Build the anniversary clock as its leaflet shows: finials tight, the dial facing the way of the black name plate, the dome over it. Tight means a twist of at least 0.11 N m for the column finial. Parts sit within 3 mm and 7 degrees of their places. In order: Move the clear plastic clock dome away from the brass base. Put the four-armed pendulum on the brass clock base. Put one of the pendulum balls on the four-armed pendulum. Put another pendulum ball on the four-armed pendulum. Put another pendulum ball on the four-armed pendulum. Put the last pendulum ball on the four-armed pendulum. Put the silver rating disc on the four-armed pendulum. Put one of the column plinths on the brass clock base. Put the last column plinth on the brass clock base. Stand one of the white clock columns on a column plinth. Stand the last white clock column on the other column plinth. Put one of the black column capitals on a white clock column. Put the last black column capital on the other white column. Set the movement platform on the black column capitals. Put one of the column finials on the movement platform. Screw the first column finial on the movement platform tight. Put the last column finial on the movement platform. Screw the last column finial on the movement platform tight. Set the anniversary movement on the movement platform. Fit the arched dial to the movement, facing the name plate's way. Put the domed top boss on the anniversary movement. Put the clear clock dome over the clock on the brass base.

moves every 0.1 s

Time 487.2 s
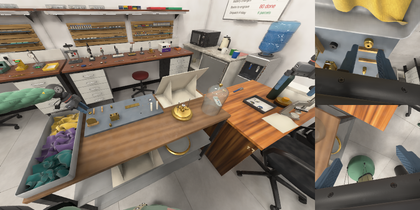C541 R663572355500600501588500453110e693549236 L367638391544589513472500596038e306554268 E504541

hold
hold
L500498499
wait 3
Re498500506 L504507501e503496512
L507515502
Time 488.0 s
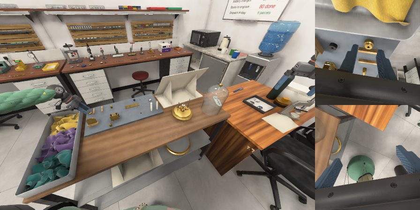C541 R663572355500600501588500453110e693549236 L368639391544589513472500596038e306554269 E504541

L508516503
L506512501500500501500
L504506500
hold
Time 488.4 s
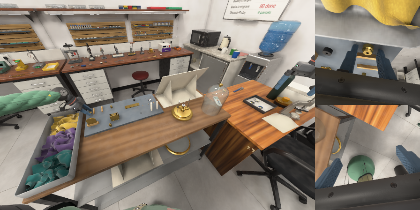C541 R663572355500600501588500453110e693549235 L370644392543589513472500596038e307553272 E504541

hold
L499498499500500500475
hold
hold
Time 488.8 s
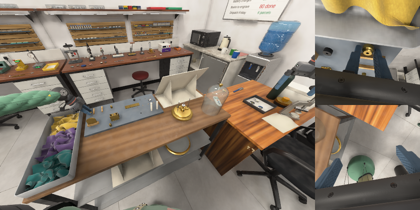C541 R663572355500600501588500453110e693549236 L370644393543589513472500596021e307553272 E504541

hold
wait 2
L500497499
L500493499
L500487499
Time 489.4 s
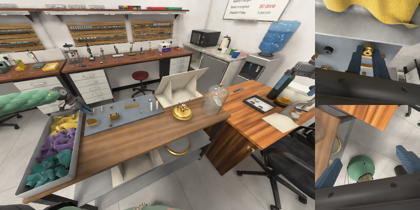C541 R663572355500600501588500453110e693549235 L370643392543589513472500596021e307553272 E504541

L500477499
L501469499
L501468499
L500473499
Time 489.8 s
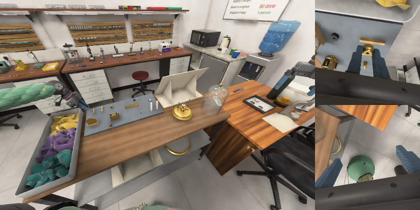C541 R663572355500600501588500453110e693549236 L370631393543589513472500596021e306553269 E504541

L500485499
L500494499
hold
hold
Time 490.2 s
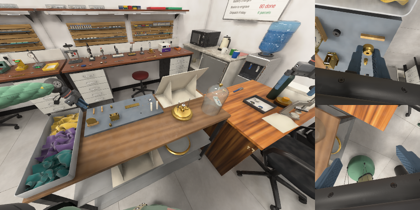C541 R663572355500600501588500453110e693549236 L370629393543589513472500596021e306552268 E504541

hold
hold
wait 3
L508493498
L520487498
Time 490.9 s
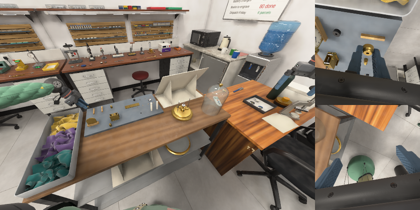C541 R664572355500600501588500453110e693549236 L370629392543589513472500596021e306552268 E504541

L536485498
L547487499e507491522
L553489499
L555489499
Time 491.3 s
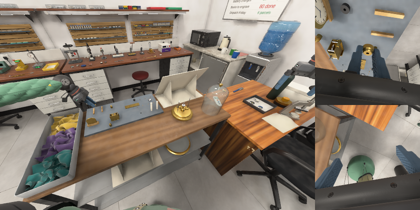C541 R664572355500600501588500453110e693549236 L389623392543589513472500596021e308550275 E504541

L555491497
L554491497
L554491497e514489535
L553491498e515488536
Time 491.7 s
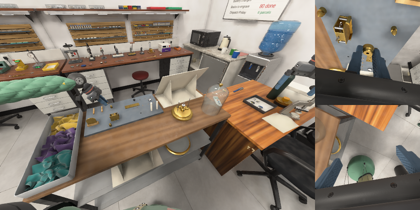C541 R663572355500600501588500453110e693549235 L412620391543589512472500596021e312547286 E504541

L554490498e518488539
L553492498e520489540
L553492498e521488539
L553491498
